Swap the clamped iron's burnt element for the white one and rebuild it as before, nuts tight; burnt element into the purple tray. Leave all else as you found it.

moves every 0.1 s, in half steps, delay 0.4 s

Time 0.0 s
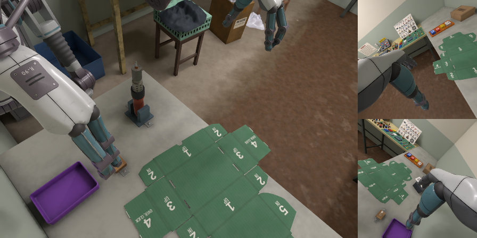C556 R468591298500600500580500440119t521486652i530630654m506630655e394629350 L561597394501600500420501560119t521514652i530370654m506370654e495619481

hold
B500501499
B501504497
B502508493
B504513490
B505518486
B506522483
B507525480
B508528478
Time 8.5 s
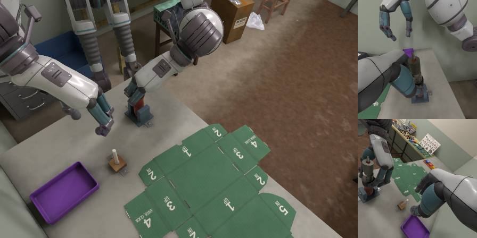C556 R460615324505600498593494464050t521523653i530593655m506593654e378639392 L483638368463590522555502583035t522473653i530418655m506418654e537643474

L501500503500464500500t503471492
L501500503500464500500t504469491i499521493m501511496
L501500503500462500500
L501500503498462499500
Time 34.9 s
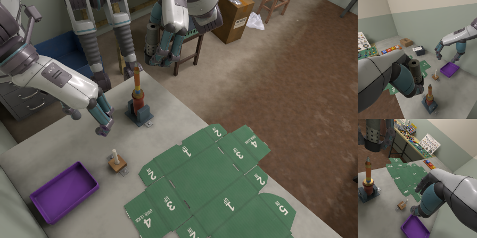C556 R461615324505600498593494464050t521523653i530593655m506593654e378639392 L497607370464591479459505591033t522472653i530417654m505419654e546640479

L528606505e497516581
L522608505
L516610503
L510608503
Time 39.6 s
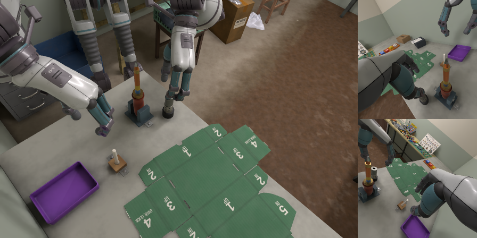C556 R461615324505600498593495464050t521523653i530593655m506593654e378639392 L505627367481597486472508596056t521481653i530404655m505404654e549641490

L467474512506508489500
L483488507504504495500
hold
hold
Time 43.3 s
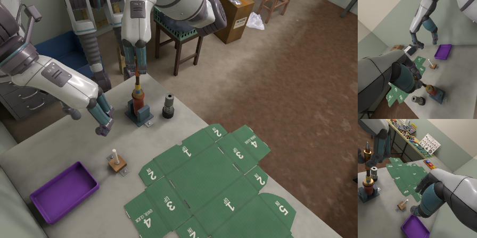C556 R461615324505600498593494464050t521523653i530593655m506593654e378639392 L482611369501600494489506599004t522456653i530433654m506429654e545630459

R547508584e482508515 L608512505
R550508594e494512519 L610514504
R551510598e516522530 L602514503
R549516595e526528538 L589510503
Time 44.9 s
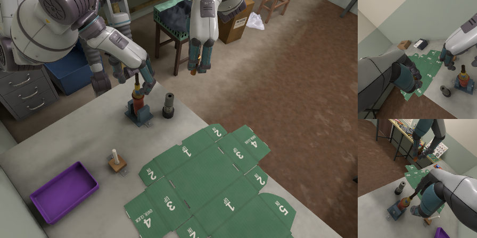C556 R481626364505600498593494464050t521523653i530593655m506593654e379650409 L522608370501600495489505599003t522455652i530434654m505429654e565624479

R508538521t500504500i500495500m500495500
R507540519t500503500i500495500m500495500
R504536514t500503500i500495500m500495500
R503524505t500504500i500495500m500495500
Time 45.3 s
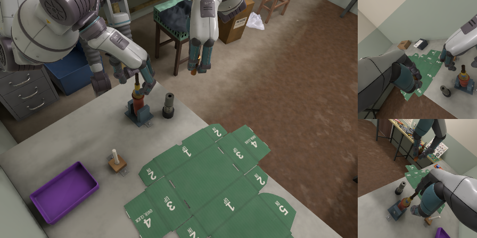C556 R481628365505600498593495464043t521526653i530589655m506590654e379651411 L522608370501600495489505599003t522455652i530434654m505429654e565624479

R501512503t500504500i500495500m500495500
R500502500t500504500i500495500m500495500
Rt500504500i500495500m500495500
Rt500504500i500495500m500495500
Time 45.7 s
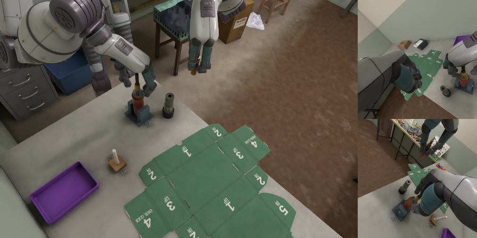C556 R483635368505600498593495464033t522530653i530583655m506584654e376653416 L522608370501600495489505599003t522455652i530434654m505429654e565624479

R500500500t500504500i500494500m500495500
Rt500504500i500494500m500495500
Rt500504500i500495500m500495500
Rt499504500i500499500m500495500
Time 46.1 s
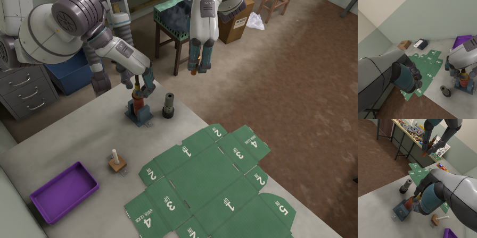C556 R483636368505600498593495464024t522534653i530578655m506579654e376653416 L522608370501600495489505599003t522455652i530434654m505429654e565624479

Rt499505500m500497500
Rt500505500 Lt500491498i499503499m501507497
Rt500505500m500500499
Rt500502499i500496499m500499499
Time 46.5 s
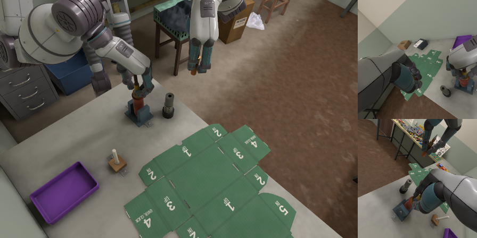C556 R483636368505600498593495464013t522538653i530572655m506573654e376653416 L522608370501600495489505599003t522455652i530434654m505429654e564624479

Rt500504498i500494498m500497499
Rt501507497i500492497m500496498
Rt500505498i500495498m500497499
Rt500505499
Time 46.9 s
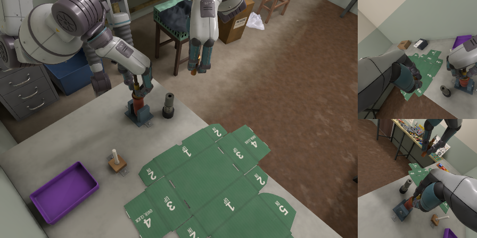C556 R483636368505600498593495464008t521543654i530572655m506570655e376653416 L522608370501600495489505599003t522456653i530434654m506429654e564624479

R500498500
R500488500
R500474500e516498490
R500456500
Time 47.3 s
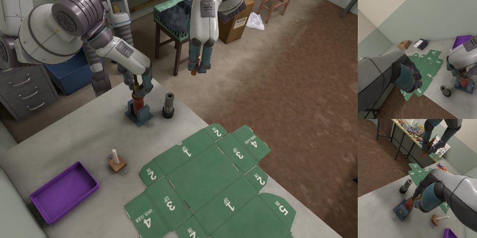C556 R483636368505600498593495464006t522543653i530570654m506569654e376653416 L522608370501600495489505599003t522456653i530434654m506429654e565624479

R500442500
R500432500
R501430498
R501434498e518470443
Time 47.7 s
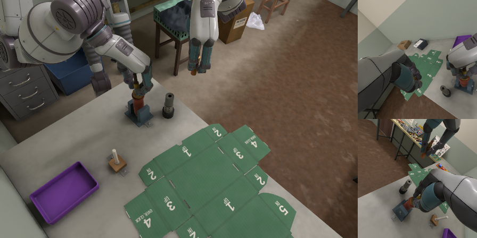C556 R483634368505600498593494464006t521543653i530570654m506569654e377653415 L522608370501600495489505599003t522456653i530434654m506429654e565624479

R499440497e498460432
R495456488e476456431
R493474477e464458442
R488496458e463472465
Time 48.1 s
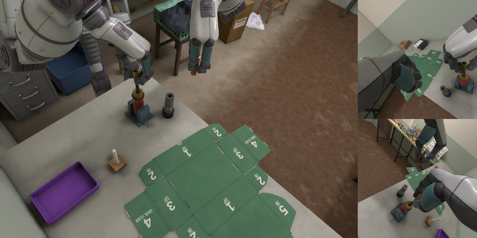C556 R483619368505600498593494464006t521543653i530569654m506569654e384648404 L522608370501600495489505599003t522456653i530434654m506429654e564624479

R484512445i500497499
R481528427
R478536411t500507498
R476544404i499496499m500497499
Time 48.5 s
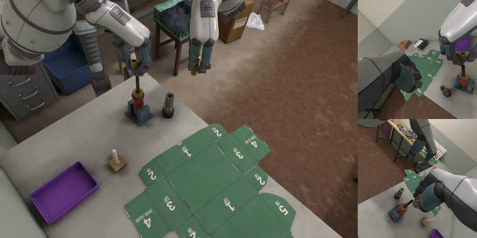C556 R482612366505600498593495464006t521543653i530569654m506569654e380641394 L522608370501600495489505599003t522456653i530434654m506429654e564624479

R473548399t501508498i499495499
R473546401
R474546404t501508498 L500500500
R479546416m501496499
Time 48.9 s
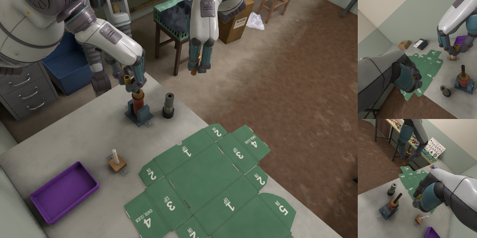C556 R479616352505600498593495465006t521543653i530569654m506569654e373639392 L522608370501600495489506599003t522456653i530434654m506429654e565624479

R484548432e495500503
R488552452
R493556470
R496548486
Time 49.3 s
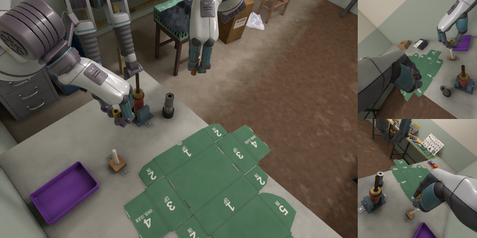C556 R473625332505600499593495464005t521544653i530570655m505569654e368636391 L522608370501600495489506599003t522456653i530434654m506429654e565624479

R499534496t500507498i500496498m500497498
R500518500t500505499i500497499
hold
hold
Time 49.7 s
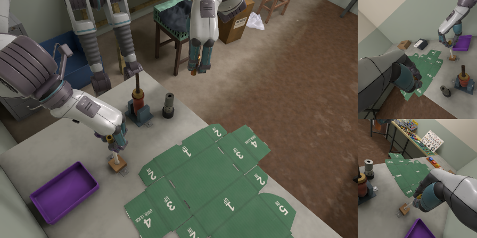C556 R470637320505600499593495464005t522544653i530570655m506569655e366637393 L522608370501600495489505599003t522456653i530434654m506429654e564624479

Rt500506498m500498499
hold
R502500501
R504502501
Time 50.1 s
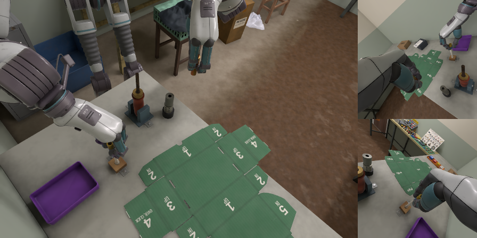C556 R470640320505600498593494464006t522543653i530570655m506569654e366638394 L522608370501600495489505599003t522456653i530434654m506429654e564624479

R504504499
R504504499
R504504499
R502506501 Li500502499m500508496
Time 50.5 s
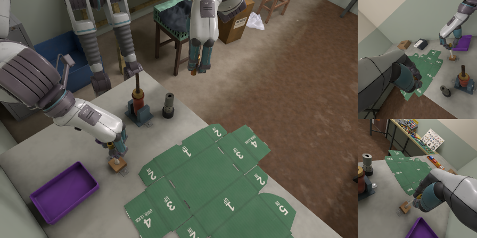C556 R470640320505600498593494464005t522544653i530570655m506569654e366638394 L522608370501600495489505599003t522456653i530434654m506429654e564624479

R500508500
R499510502
R500508500
R500508500
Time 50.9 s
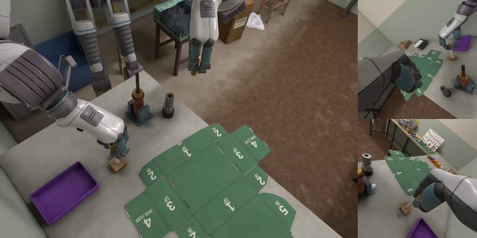C556 R471641320505600498593494464005t522544653i530570655m506569654e366638394 L522608370501600495489505599003t522456653i530434654m506429654e564624479

R500506500
R500506500
R500504500
hold
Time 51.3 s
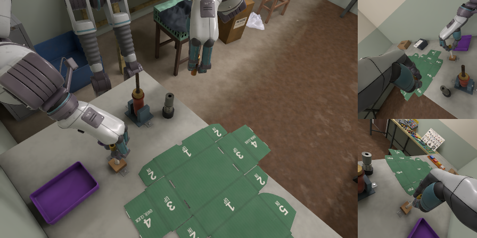C556 R471643320505600498593495464005t522544653i530570655m506569654e366639395 L522608370501600495489505599003t522455653i530433654m505430654e564624479

hold
hold
R500512500
R500524500
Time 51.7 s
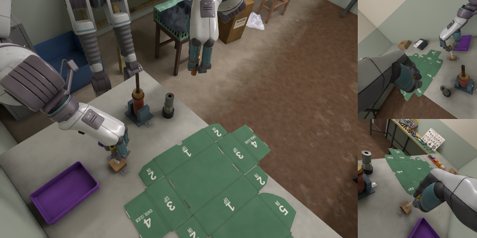C556 R471644320505600498593494464005t522544653i530570655m506569654e366639395 L522608370501600495489505599003t522455653i530433654m505430654e564624479

R500540500 Lt499491497i500503499
R500546500
R499552502t499505499
R499550502e501516523
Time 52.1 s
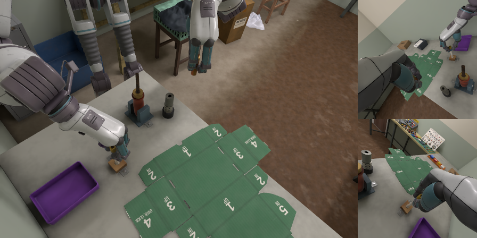C556 R471646320505600498593494464005t522544653i530570655m506569654e366639395 L522608370501600495489505599003t522455653i530433654m505430654e564624479

R500544500
R500536500
R501524498
R500516500
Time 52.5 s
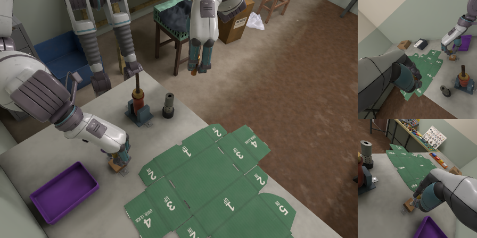C556 R471655320505600498593495464006t521543653i530570655m506569654e365641399 L522608370501600495489505599003t522455653i530433654m505430654e564624479

R499510502
Rt500506498i500496499m500497499
hold
Rt500507498
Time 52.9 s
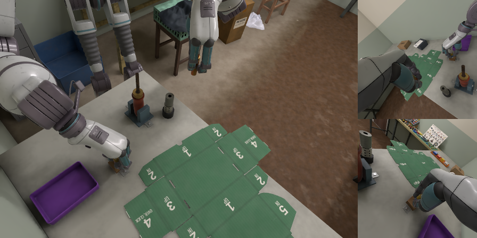C556 R471662320505600498593495464006t521543653i530570655m506569654e365643402 L522608370501600495489505599003t522455653i530433654m505430654e565624479

hold
hold
hold
Rt500506498
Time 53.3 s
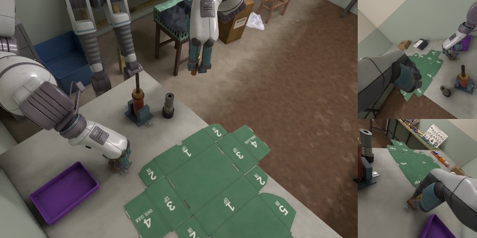C556 R471663320505600498593494464005t521544653i530569655m505569654e365643402 L522608370501600495489505599003t522455653i530433654m505430654e564624479

Rt500503499i500498499m500499499
R500500500500498500500t500499500i500501500m500501500
hold
Rt500499500i500501500m500501500
R500498500500498500500t500499500i500501500m500501500
R500486500t500498500i500502500m500502500
R501468498t500494500i500507500m500507500
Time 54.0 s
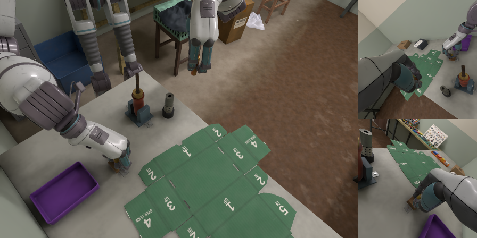C556 R471663320505600498594494465007t521543653i530570655m505570654e365643402 L522608370501600495489505599003t522455653i530433654m505430654e564624479

R499440496t500491500i500510500m500510500 Lt498491497
R497420495t500489500i500512500m500512500
R496414492503500499500t500489500i500511500m500511500
R496426492505500497500t501493500
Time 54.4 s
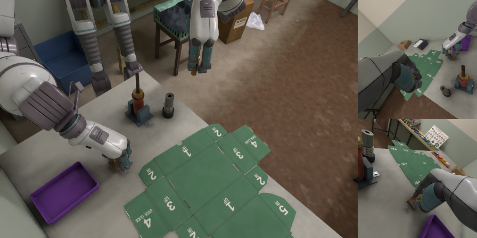C556 R471662320505600498594494466010t521541653i530572655m505572655e365643402 L522608370501600495489505599003t522455653i530433654m505430654e564624479

R498446499510502495500t501497500
R499466510515504492500e514500494
R502480521525504489500
R503486530530506486500
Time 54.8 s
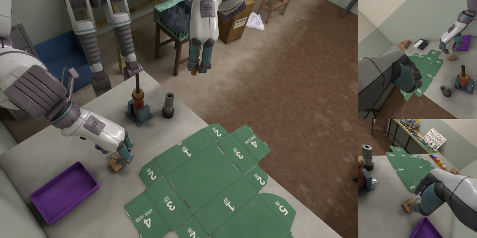C556 R471646319506600499594494466036t521529653i530586655m505586654e366638394 L522608370501600495489505599003t521455653i530434654m505430654e564624479

R502488534535506484500
R501492536535506482500
R502490534535506482500
R504492535535506484500
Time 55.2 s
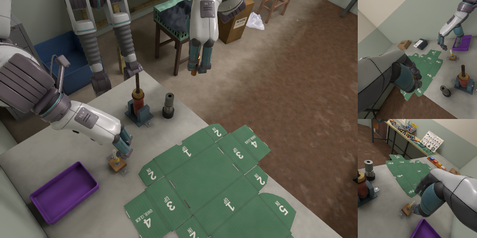C556 R471639322511599508593493463040t522527653i530588655m505588654e368639394 L522608370501600495489505599003t521455653i530434654m505430654e564624479

R504492535537506482500
R504492535537506482500
R502492534537508482500
R504494535535508484500e521526540
